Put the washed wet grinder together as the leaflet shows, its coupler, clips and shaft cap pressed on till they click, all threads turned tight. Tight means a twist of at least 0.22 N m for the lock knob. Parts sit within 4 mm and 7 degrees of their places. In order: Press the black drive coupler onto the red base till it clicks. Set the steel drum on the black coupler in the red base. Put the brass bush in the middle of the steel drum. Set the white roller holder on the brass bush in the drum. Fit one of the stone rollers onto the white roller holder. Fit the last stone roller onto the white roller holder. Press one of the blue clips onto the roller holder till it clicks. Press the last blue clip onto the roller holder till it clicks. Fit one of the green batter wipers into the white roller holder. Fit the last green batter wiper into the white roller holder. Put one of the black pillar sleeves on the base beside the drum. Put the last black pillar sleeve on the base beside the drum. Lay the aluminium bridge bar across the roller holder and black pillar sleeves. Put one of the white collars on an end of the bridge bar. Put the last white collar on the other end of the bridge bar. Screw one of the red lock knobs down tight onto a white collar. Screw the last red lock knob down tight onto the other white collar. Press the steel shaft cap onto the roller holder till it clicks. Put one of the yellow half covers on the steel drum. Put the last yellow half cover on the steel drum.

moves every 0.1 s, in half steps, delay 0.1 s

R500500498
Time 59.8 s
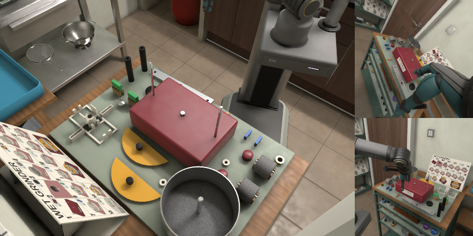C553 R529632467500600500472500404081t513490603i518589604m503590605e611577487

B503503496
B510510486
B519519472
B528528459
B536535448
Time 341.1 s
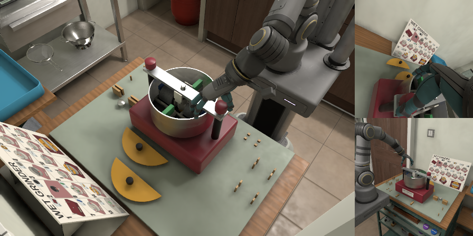C553 R522644358500600500401500483078t514490603i520581605m505581605e583570428

R459500505t500506501
R463500518t498506501
R475500530t495505501
R488500539t492505501
R503500541t490502501
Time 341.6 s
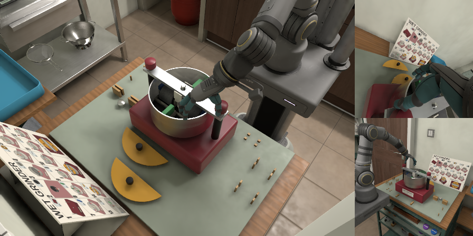C553 R515644359500600500401500484069t521499604i520581605m505581605e582570428

R520502538t489499500
R534500526t490494499
R545500511t493491498
R545500495t497488498
R540500480t502487498
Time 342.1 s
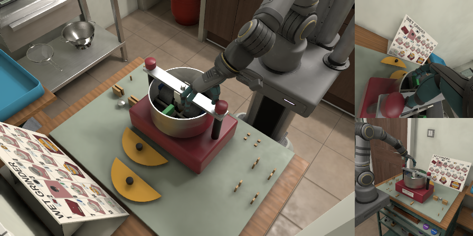C553 R519644365500600500401500484063t505505605i520581605m505581605e587569432

R528500476t506488499
R517500481t510492499
Rt510497500
Rt508501501
Rt503505501
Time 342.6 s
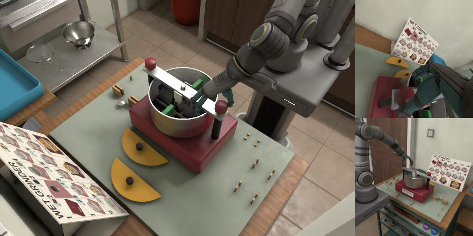C553 R524644362500600500401500483076t512492603i520581605m505581605e587569432

Rt500506501
R498500498
R494500489t498504501
R489500478t498504501
R478500472
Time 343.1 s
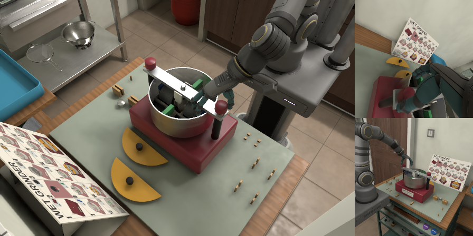C553 R524644361500600500401500483074t512494604i520581605m505581605e586569431

R468500474t500506501
R458500485t501508502
R454500497t500510502e471506491
R457500513t497510502
R466500525t495509501
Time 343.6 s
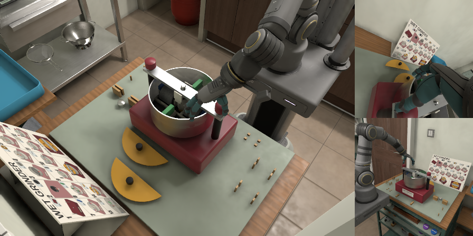C553 R519644357500600500401500484073t517495604i520581605m505581605e582570428

R480500533t493504500
R496500538
R513500534t494498499
R526500529t496495499
R536500516t498492499
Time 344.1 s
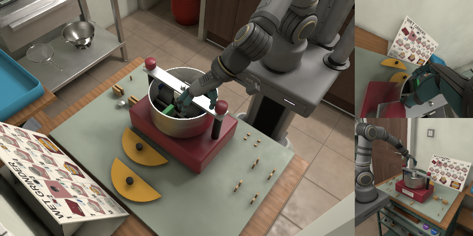C553 R516644363500600500401500484061t510508605i520581605m505581605e584569431

R542500503t500489499
R543500487t503487498
R534498475t507487498
R520498465t510490499
R502500462t512495500
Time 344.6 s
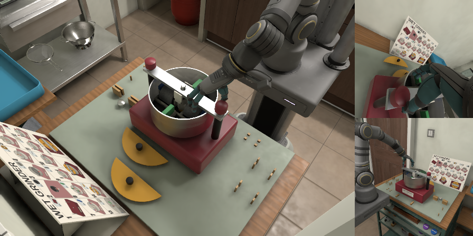C553 R523644364500600500401500483071t504497603i520581605m505581605e588568432

R483502465t509499501
R472500473t506502501
R462500484t503504501
R458500497t500505501
R462500512t498505501
